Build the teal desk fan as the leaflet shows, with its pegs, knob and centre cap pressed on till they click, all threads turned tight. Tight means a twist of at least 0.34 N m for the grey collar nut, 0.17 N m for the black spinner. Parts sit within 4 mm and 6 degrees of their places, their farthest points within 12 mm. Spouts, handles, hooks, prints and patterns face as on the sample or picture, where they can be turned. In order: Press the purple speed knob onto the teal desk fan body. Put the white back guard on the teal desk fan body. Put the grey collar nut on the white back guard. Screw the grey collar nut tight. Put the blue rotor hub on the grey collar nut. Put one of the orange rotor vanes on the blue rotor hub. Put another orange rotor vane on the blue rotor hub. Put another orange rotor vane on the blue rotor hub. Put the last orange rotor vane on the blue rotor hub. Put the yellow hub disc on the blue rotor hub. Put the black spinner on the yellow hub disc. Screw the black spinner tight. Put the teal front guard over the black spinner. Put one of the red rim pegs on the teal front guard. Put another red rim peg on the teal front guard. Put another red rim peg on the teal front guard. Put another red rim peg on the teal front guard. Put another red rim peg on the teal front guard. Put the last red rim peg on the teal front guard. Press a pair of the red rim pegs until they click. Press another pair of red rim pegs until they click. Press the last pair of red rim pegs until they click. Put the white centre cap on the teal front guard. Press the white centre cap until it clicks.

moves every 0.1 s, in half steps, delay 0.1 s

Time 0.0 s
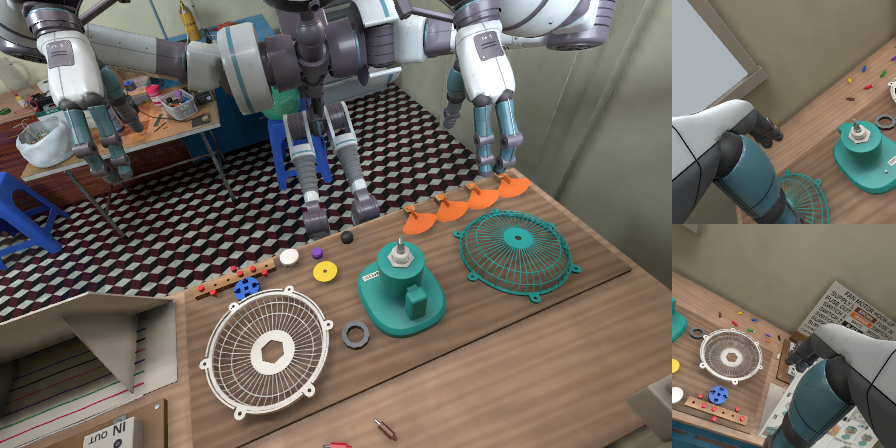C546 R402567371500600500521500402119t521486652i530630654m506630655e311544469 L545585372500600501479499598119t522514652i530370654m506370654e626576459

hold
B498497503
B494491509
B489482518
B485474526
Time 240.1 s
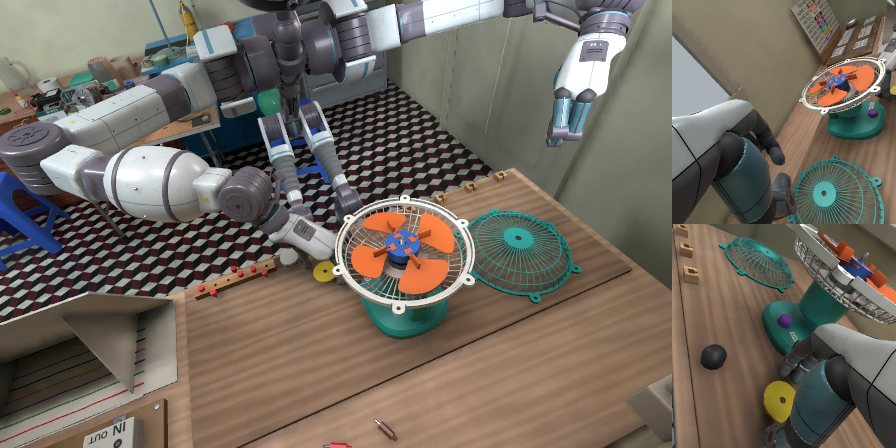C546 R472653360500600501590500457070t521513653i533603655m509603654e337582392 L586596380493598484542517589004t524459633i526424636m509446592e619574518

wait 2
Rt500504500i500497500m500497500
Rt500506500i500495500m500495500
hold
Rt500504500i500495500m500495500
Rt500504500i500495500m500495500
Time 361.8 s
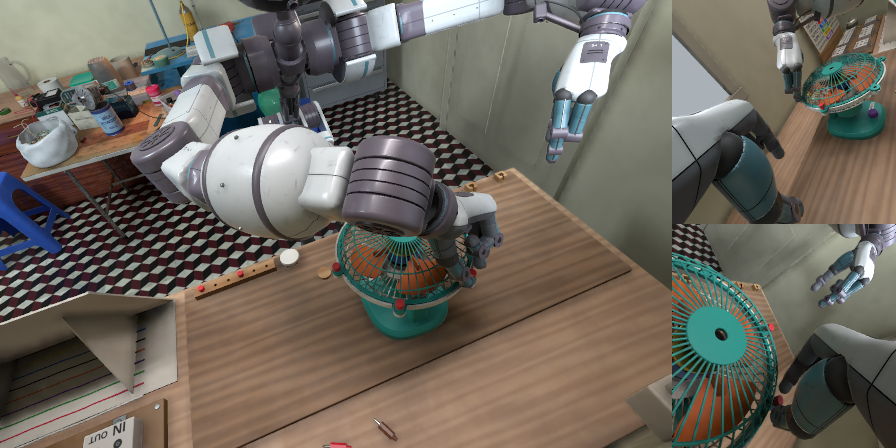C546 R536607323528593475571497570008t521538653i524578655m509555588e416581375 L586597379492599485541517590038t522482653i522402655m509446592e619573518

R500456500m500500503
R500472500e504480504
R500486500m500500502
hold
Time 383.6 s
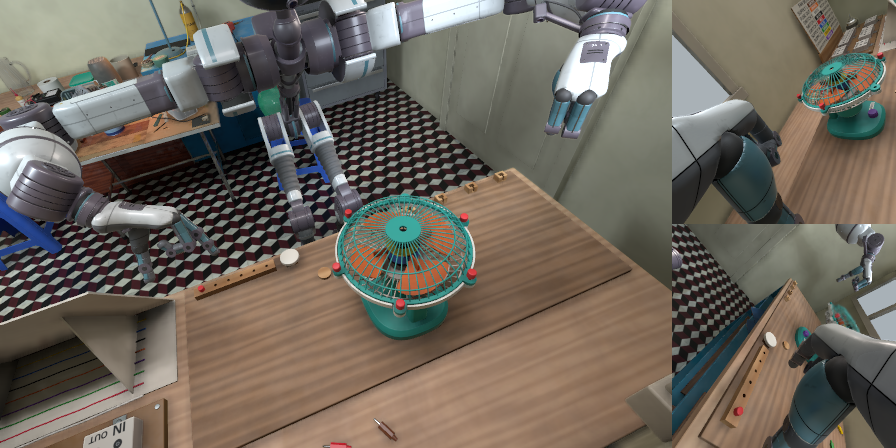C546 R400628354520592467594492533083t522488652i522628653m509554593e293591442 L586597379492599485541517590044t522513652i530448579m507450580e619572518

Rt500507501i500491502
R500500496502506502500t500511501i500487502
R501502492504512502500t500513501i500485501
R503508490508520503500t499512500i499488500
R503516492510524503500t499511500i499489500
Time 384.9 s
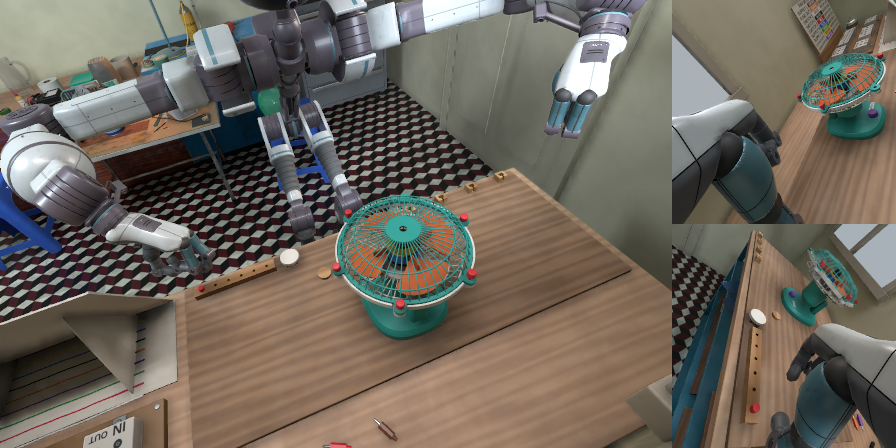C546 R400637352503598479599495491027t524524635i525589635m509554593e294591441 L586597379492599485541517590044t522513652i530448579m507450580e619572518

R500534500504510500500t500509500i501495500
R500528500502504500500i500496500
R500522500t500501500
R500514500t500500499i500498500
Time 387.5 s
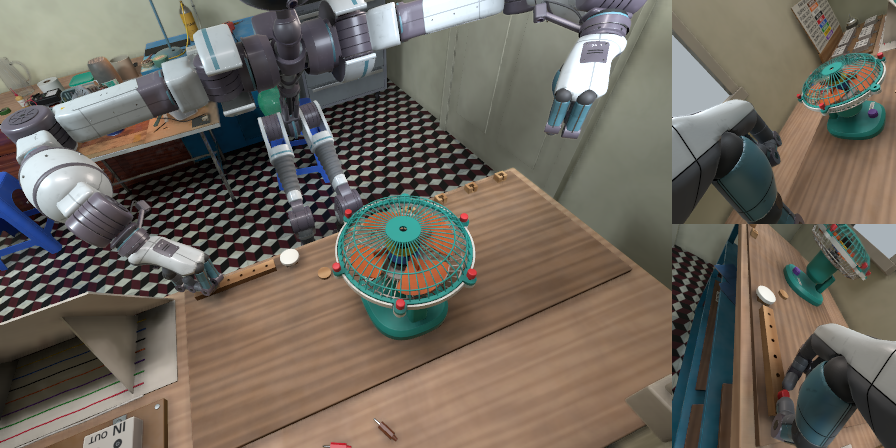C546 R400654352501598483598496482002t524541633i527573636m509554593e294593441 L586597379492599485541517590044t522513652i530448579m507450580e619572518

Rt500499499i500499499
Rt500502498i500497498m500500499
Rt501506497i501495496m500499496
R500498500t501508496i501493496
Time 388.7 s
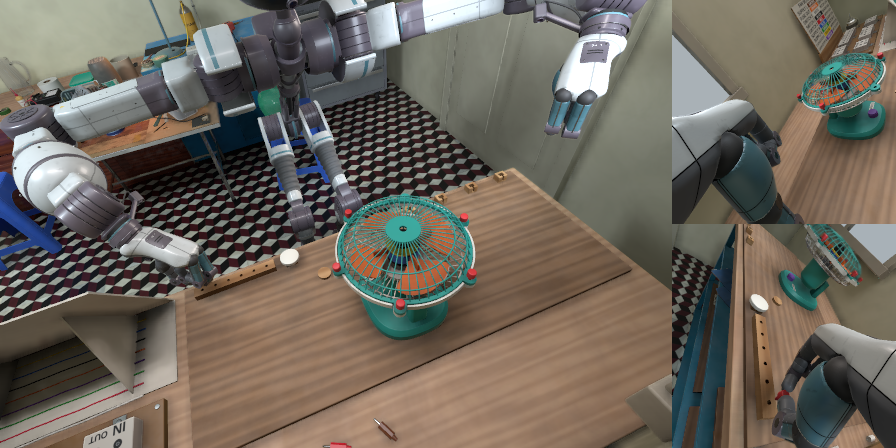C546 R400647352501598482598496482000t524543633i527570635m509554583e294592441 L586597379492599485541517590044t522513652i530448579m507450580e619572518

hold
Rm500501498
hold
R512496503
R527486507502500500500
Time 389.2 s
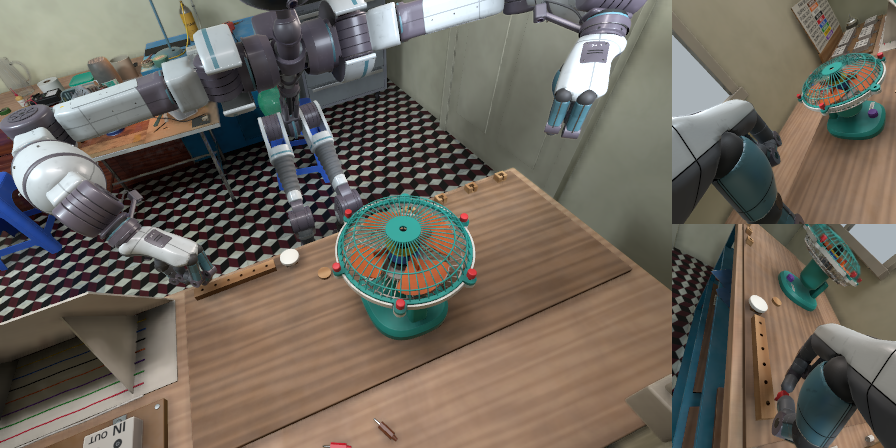C546 R400646352501598483598496482000t524543633i527569636m509555579e294592441 L586597379492599485541517590044t522513652i530448579m507450580e619572518

R553472514502500502500
R578456521502500502500e526496451
R596448527502500502500e535490437
R604442526502500502500
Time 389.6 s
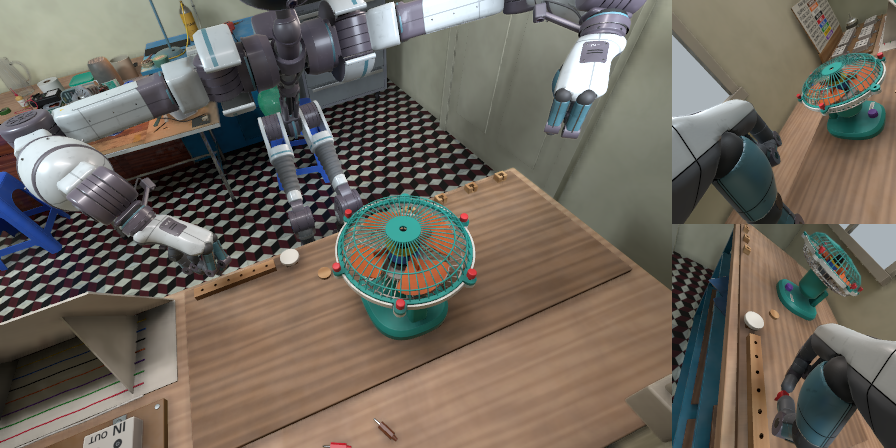C546 R412640356500599484598497482000t524543633i527569636m509555579e297592435 L586596379493599485541517590044t522513652i530448579m507450580e619572518

R604444528
R604444528502500500500
R602446527502500500500
R602444527502500500500e565478425
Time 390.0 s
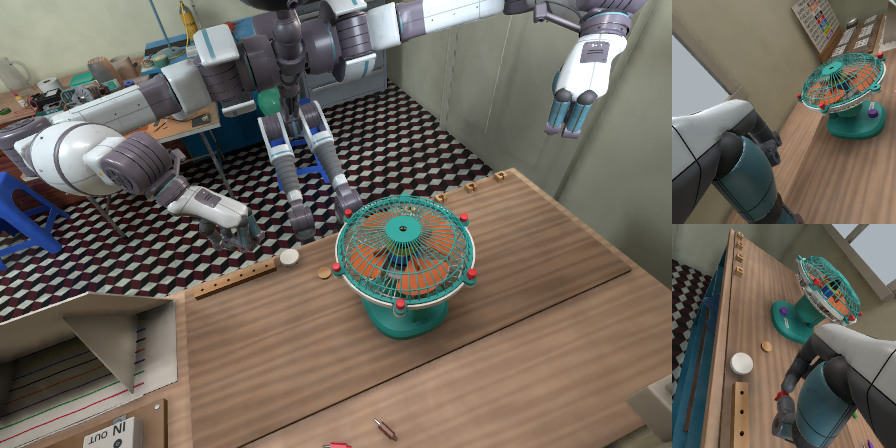C546 R432629361498599485598499481000t524543633i527569636m509555579e306590421 L586597379492599485541517590044t522513652i530448579m507450580e619572518

R604444528502500500500e571470425
R604444528502500500500
R602444527502500500500
R602446527504500502500
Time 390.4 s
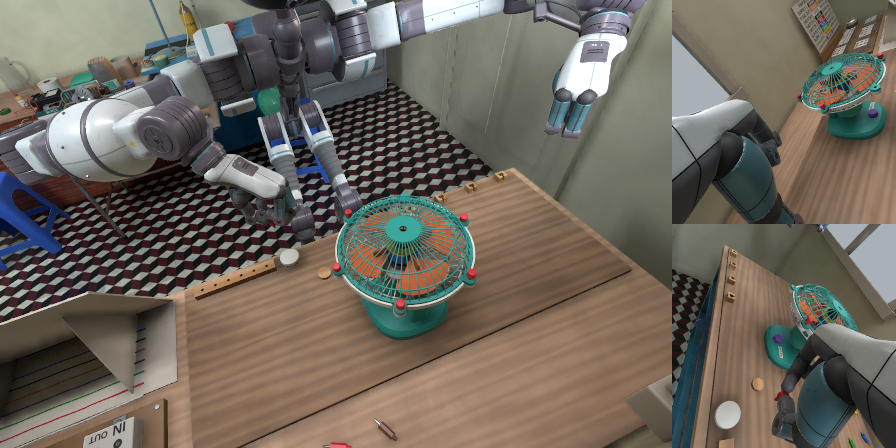C546 R453618366497599487598500481000t524543633i527569636m509555579e320585406 L586596379493599485541517590044t522513652i530448579m507450580e619572518

R602444525e592462434
R604446528e597456440
R606448526502500500500e599456444
R608450522502500500500e606456449
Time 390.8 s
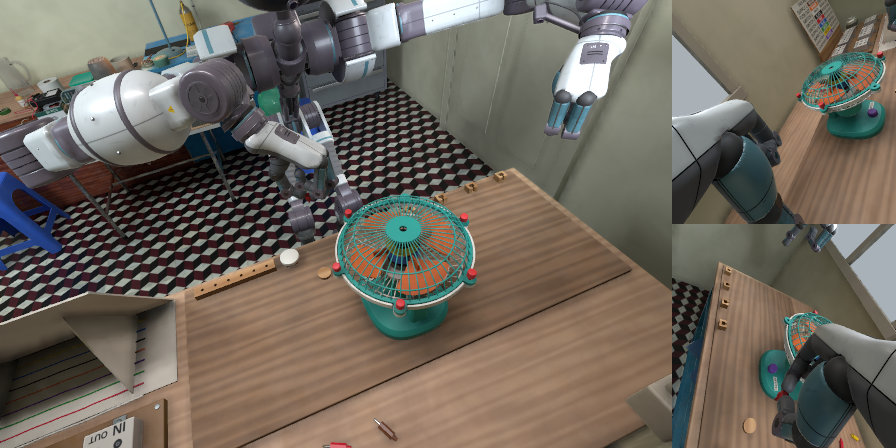C546 R471609371496599489598502481000t524543633i527569636m509555579e338578393 L586597379492599485541517590044t522513652i530448579m507450580e619573518

R609462512e610462454
R614472503502500500500e613468458
R617482493502500502500e621476461
R618492487502500502500e618482467
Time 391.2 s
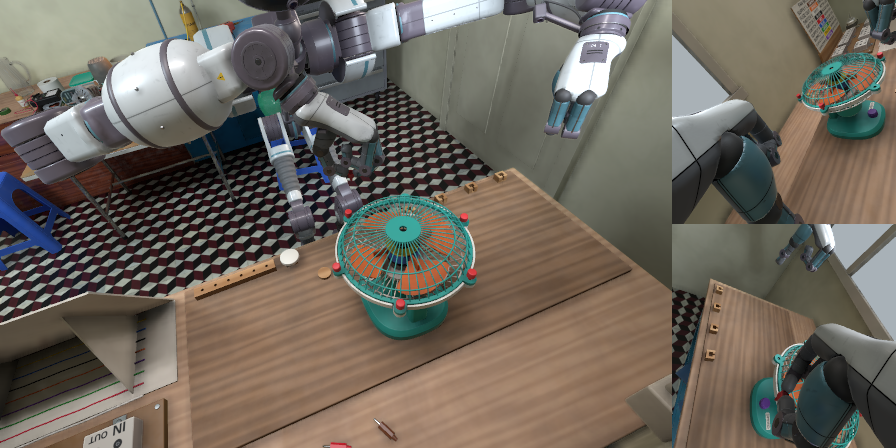C546 R496600374495599491598504481000t524543633i527569636m509555579e360570383 L586597379493599485541517590044t522513652i530448579m507450580e619573518

R608506484e605488475
R592524484500500498500
R560540488
R527548493500500498500
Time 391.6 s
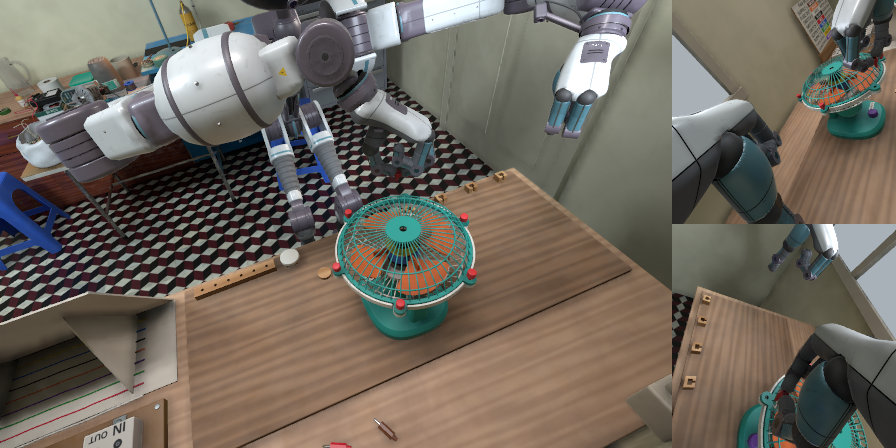C546 R516602371493599492598505481000t524543633i527569636m509555579e382568377 L586597380492599485541517590044t522513652i530448579m507450580e619572518

R504538496
R498520500500500500500
R498504500
hold
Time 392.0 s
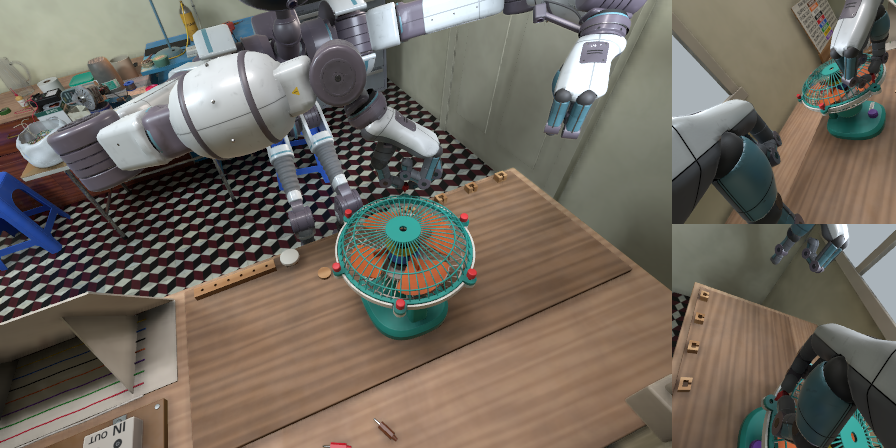C546 R518608370493600493598505481000t524543633i527569636m509555579e385572376 L586597379492599485541517589044t522513652i530448579m507450580e619572518

hold
hold
hold
R498500500
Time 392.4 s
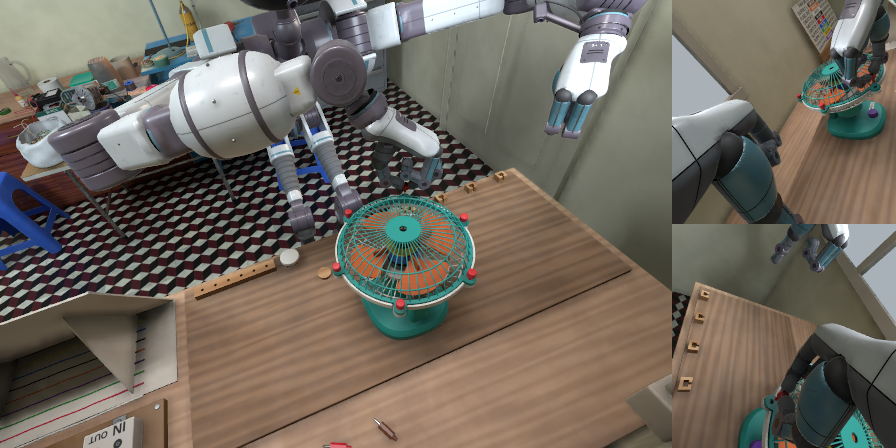C546 R518608370493599493598505481000t524543633i527569636m509555579e385572376 L586597379492599485541517590044t522513652i530448579m507450580e619572518

hold
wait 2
R500506500496500500500
R502510502494500499500
R502514502
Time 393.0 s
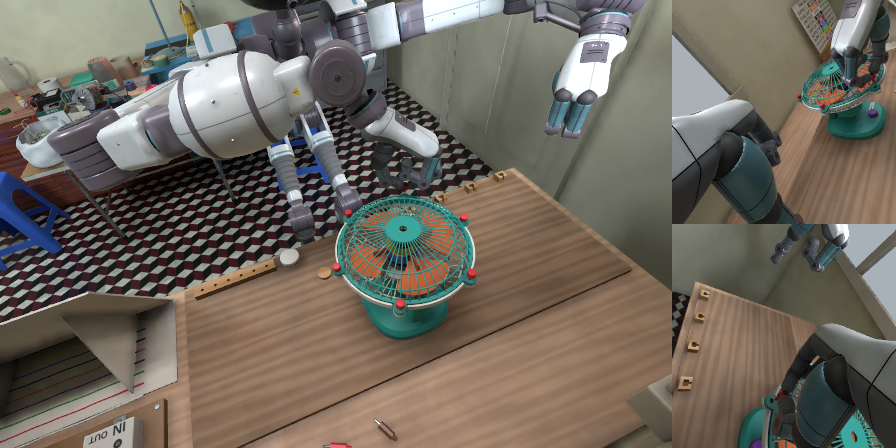C546 R518608370493599492598505481000t524543633i527569636m509555579e384572376 L586597379492599485541517590044t522513652i530448579m507450580e619572518

R500512500496500500500
R500512500
R500510500
R500512500e498502500
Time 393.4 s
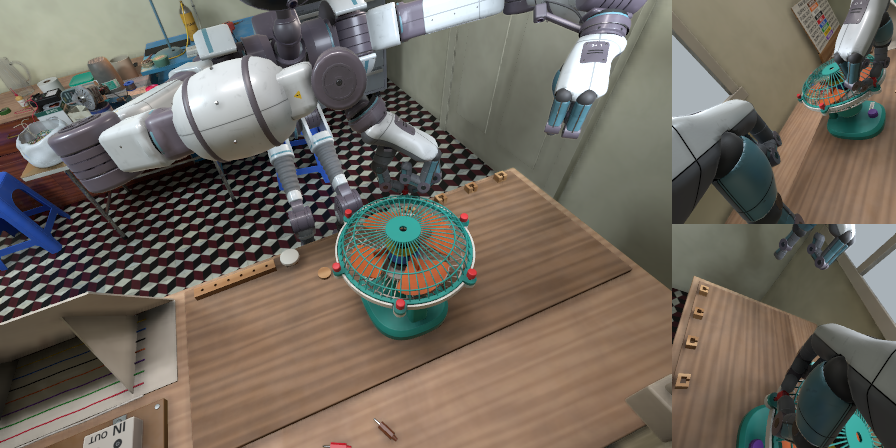C546 R518611370494599489598504481000t524543633i527569636m509555579e384573376 L586597379492599485541517590044t522513652i530448579m507450580e619572518

R500514500e500502500
Re498502500
hold
R500506500
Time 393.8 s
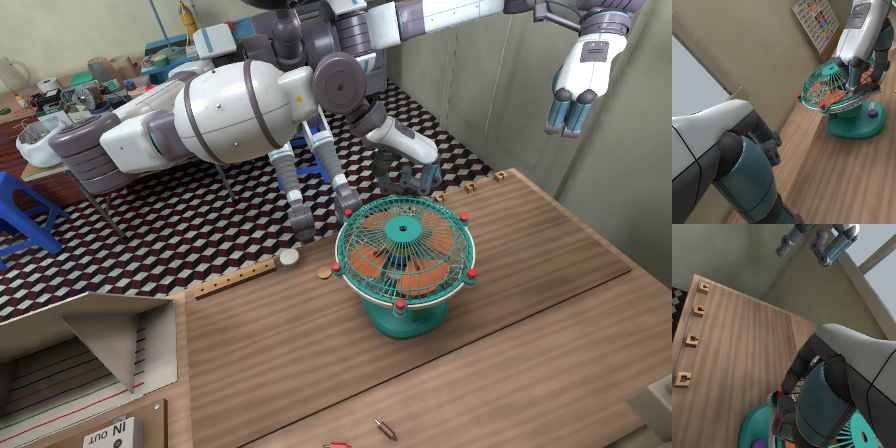C546 R518612370494599489598504481000t524543633i527569636m509555579e384573376 L586596379492599485541517589044t522513652i530448579m507450580e619572518

hold
hold
Rt501504499i501496498
Rt500500501i500499500
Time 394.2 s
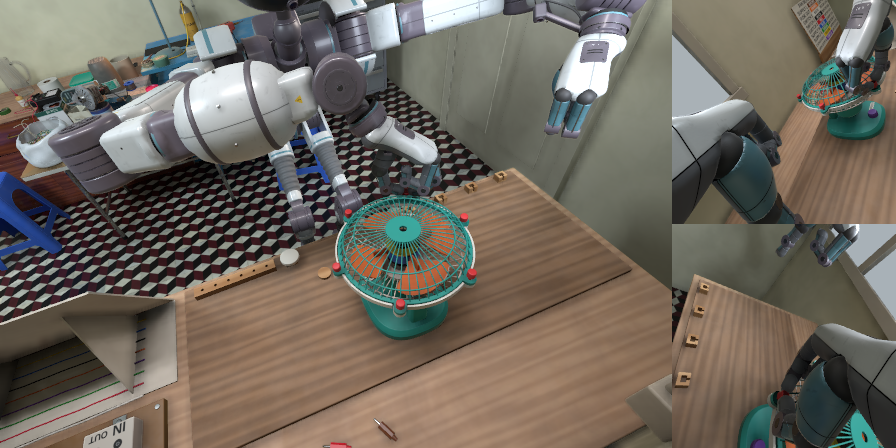C546 R518612370494599489598504481000t524543633i527569636m509555579e384573376 L586596379492599485541517589044t522513652i530448579m507450580e619573518

Rt500499500i500501500
hold
Rt500499500i500501500
Ri500501500
Rt500495500i499506500m500500501
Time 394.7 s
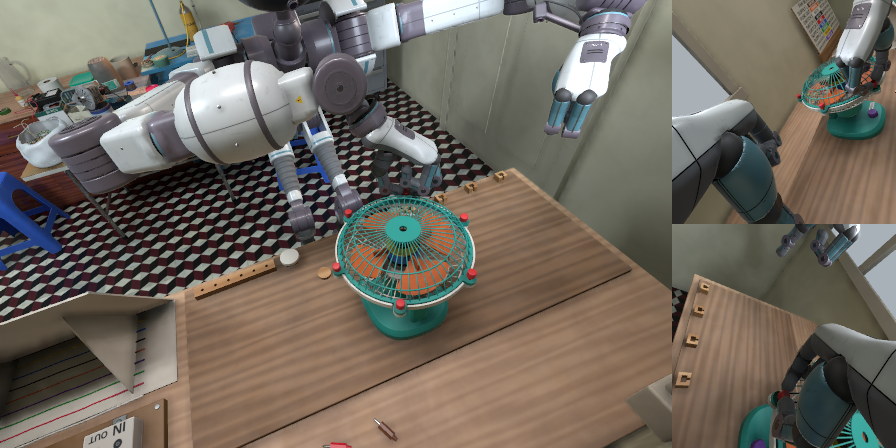C546 R518613370494599489598504481001t523541633i527571636m509555579e384573376 L586597379492599485541517589044t522513652i530448579m507450580e619573518

Rt501493500i499509499m500499507
Rt501493500m500500507
Rt501499501i500503500m500501509
R500494500t500502501m500500508
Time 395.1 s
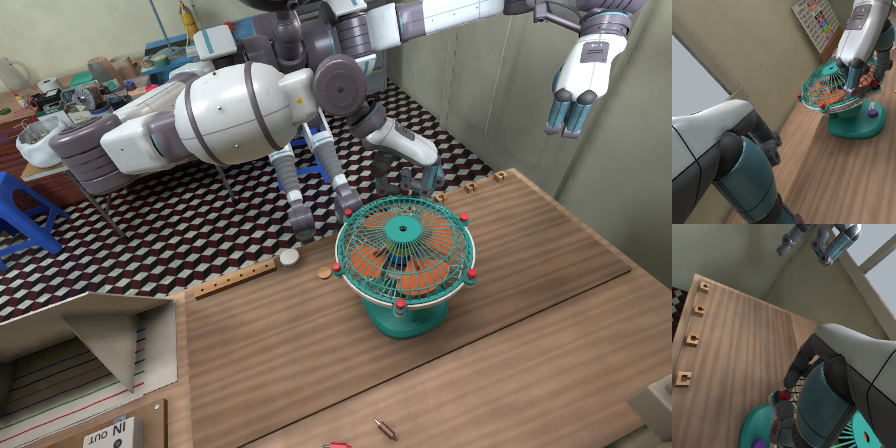C546 R518613370494599489598504481011t524535633i526579635m509554584e384573376 L586597379492599485541517590044t522513652i530448579m507450580e619573518

R500484500t500504500
R500472500i500499500
R500460500
R500454500m500500501e504476504
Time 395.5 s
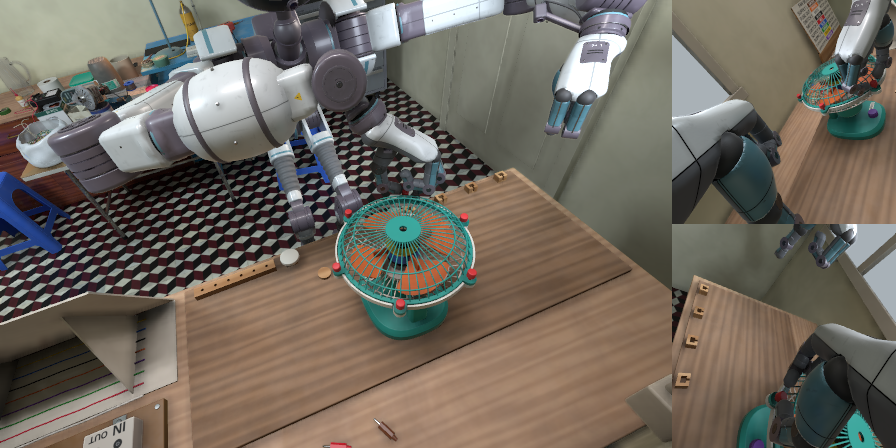C546 R518610370494599489598504481008t524538633i526579635m509554592e384572376 L586597379492599485541517590044t522513652i530448579m507450580e619573518

R500456500e502476504
R500468500e502478504
Re500490502
hold
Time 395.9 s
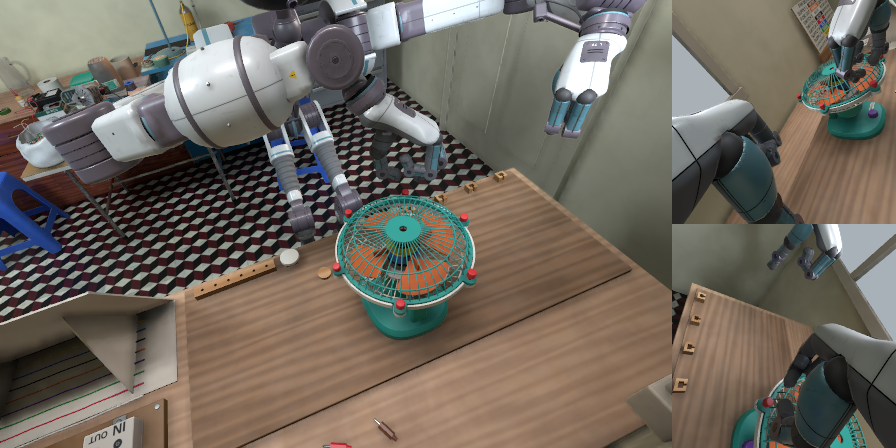C546 R518602370494599489598504481007t524538633i526578635m509554593e384568377 L586596379492599485541517589044t522513652i530448579m507450580e619572518

hold
hold
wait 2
R502500500
hold
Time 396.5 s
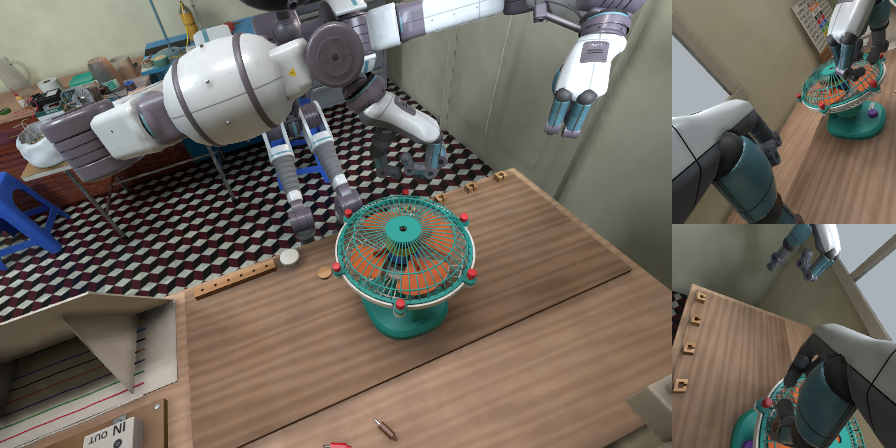C546 R518602370494599489598504481007t524538633i526578635m509554593e384567377 L586597379492599485541517590044t522513652i530448579m507450580e619572518

hold
hold
Ri500501501
Rt515505503i499511504m499501507
Rt543526499i499543511m498514538
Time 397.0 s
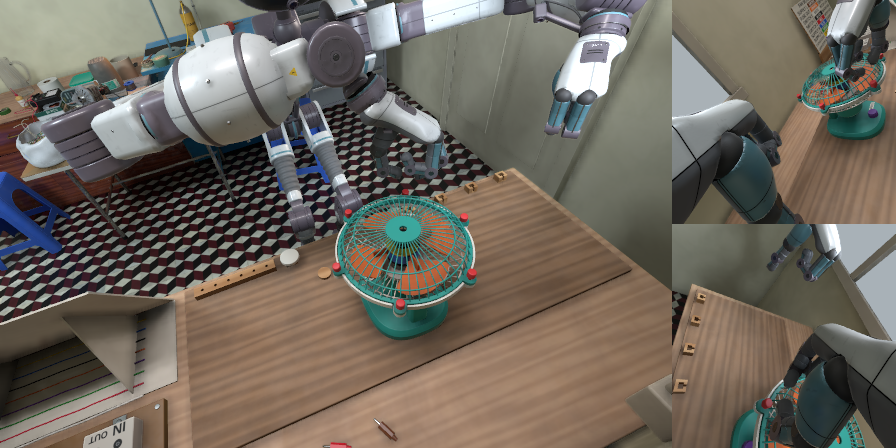C546 R518602370494599489598504481007t525538633i526579636m509554593e385567377 L586597379492599485541517590044t522513652i530448579m507450580e619572518

Rt557548486i504572502m496566561
Rt546565469i506578485m498619536
Rt513567458i510553478m500621495
Rt491549465i509523485
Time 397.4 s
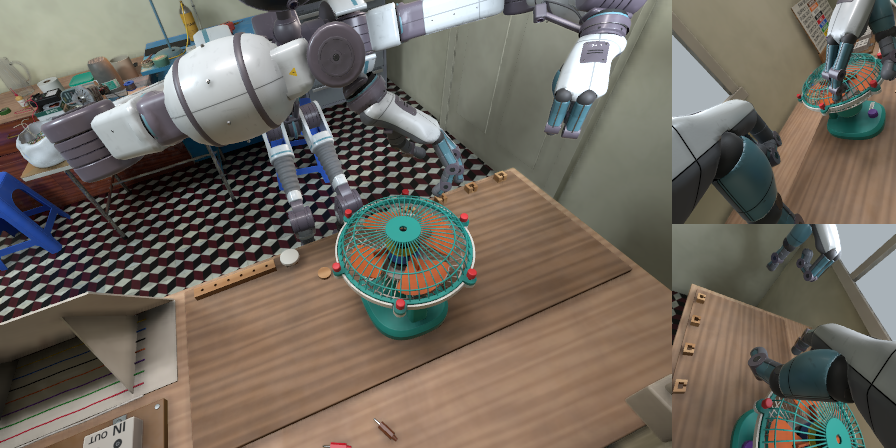C546 R518602370494599489598504481038t588591617i530658635m505641655e385567377 L586597379492599485541517590044t522513652i530448579m507450580e619572518

Rt492522480i506510491m501516489
Rt494502500i502482512m500490508
Rt500485516i497418517m500438526
Rt491472527i494383480m500385497
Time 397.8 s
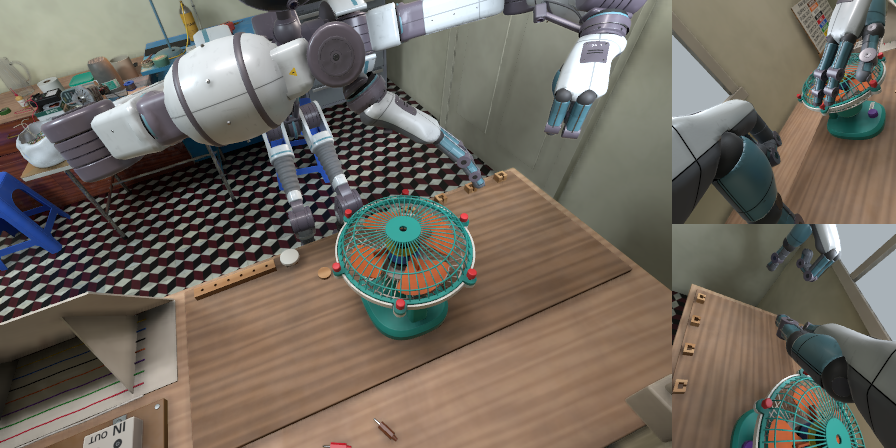C546 R518602370494599489598504481025t579624592i537662632m506676639e385567377 L586597379492599485541517589044t522513652i530448579m507450580e619572518

Rt475463529i494405442m501384448
Rt472472520i497459438m502427430
Rt477483510
Rt490492503
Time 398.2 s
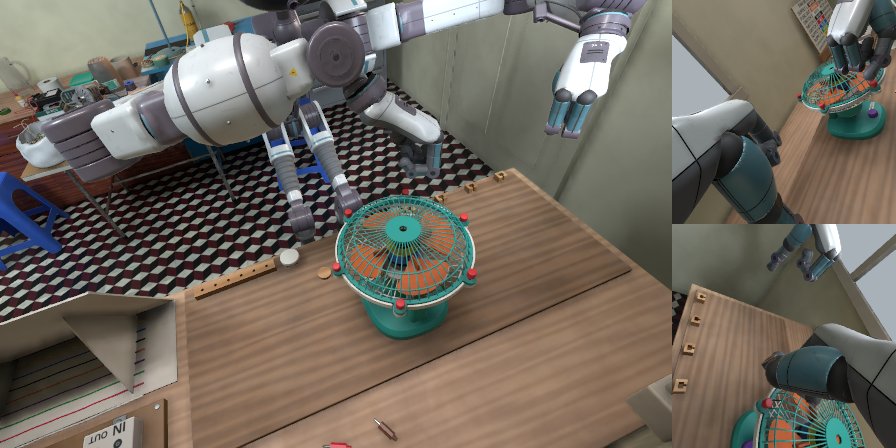C546 R518602370494599489598504481000t554588624i530552585m508550594e385567377 L586597379492599485541517589044t522513652i530448579m507450580e619572518

Rt496494501i500500497m500500492
Rt501497503i500500499m500500496
Rt502489509m500500496
Rt501489509m500500497
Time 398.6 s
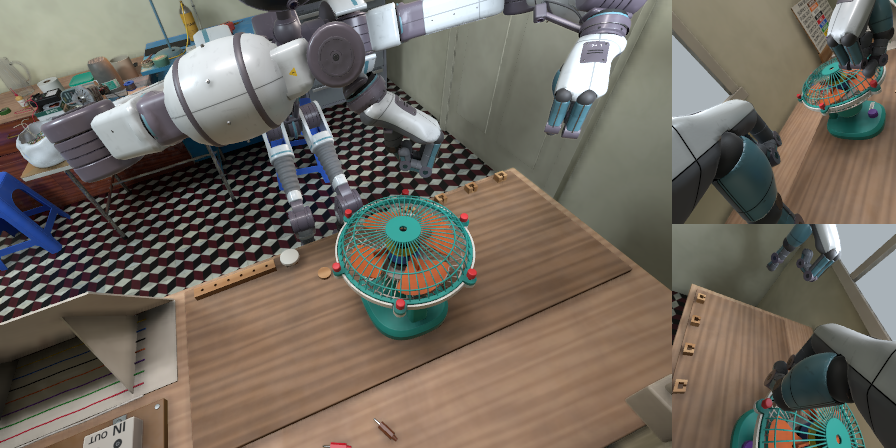C546 R518602370494599489598504481000t549580628i530552580m508549583e385567377 L586597379492599485541517590044t522513652i530448579m507450580e619572518

Rt498488509
Rt496488509
Rt496487508
Rt495487508
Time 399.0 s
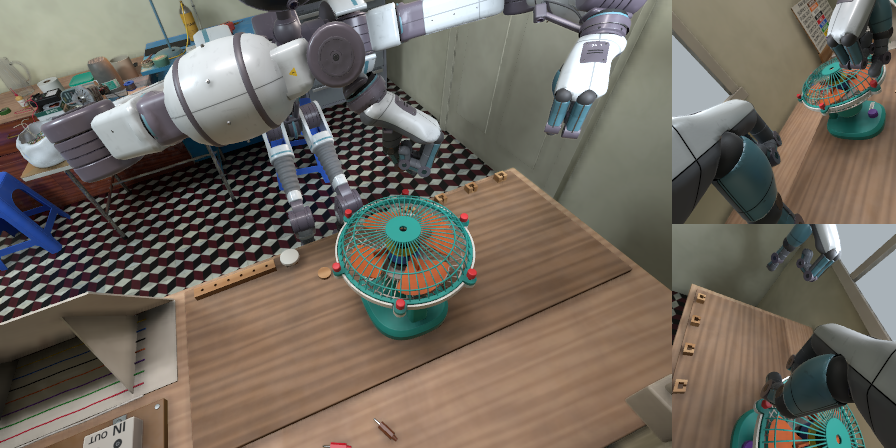C546 R518602370494599489598504481000t547566639i530552580m508549580e385567377 L586597379492599485541517590044t522513652i530448579m507450580e619572518

Rt495486507
Rt495486506
Rt495486506
Rt495486505
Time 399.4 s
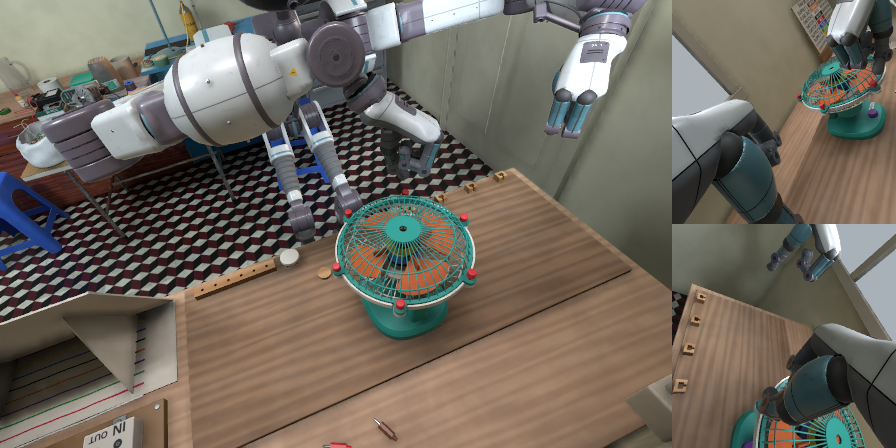C546 R518602370494599489598504481000t542549648i530552580m508549580e385567377 L586597379492599485541517590044t522513652i530448579m507450580e619572518

Rt495485504
Rt495485504
Rt495485503
R496500500500502498500t495485502 L495502493
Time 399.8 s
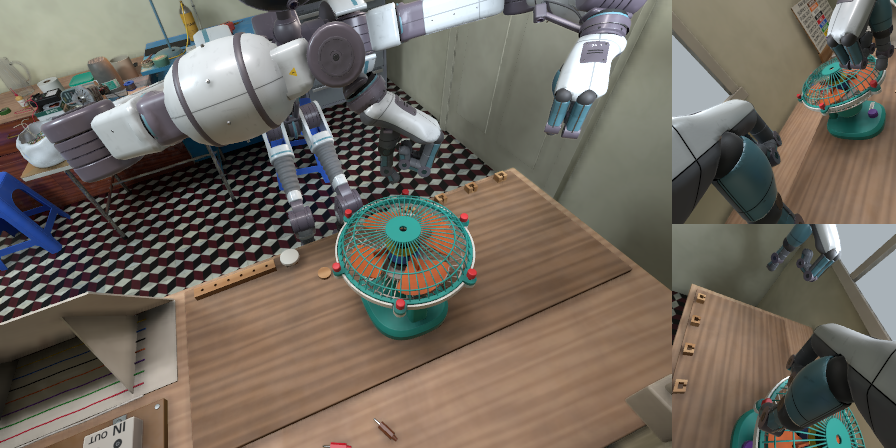C546 R518602370494599489598504481000t536531653i530552580m508549580e385567377 L586597379492599485541517590044t522513652i530448579m507450580e619572518

R492500499500504496500t495485501 L484506480498502500500
R480504496501510494500t495485500 L466512458
R469506491501514492500t495487500 L447518436496504502500e490490443
R455508485501520488500t495488499 L434522420496504504500e486490426
